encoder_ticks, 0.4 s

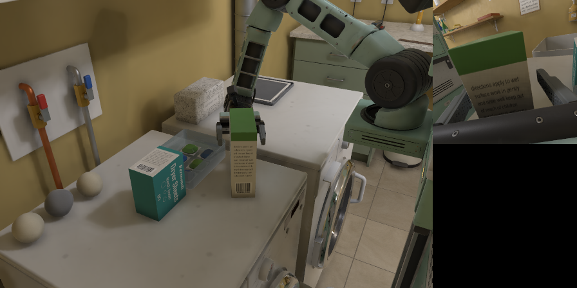R joints 18 60 20 114 50 81 -164, 539 62 121, -50 87 0, 87 50 0, 98. Torso joints 708. Camera 177 785 591, 45 -74 -51, -86 -50 -3
2254,2730,2274,3347,2614,2971,187,98,708

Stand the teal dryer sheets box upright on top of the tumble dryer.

2302,2693,2230,3254,2566,3088,258,88,708
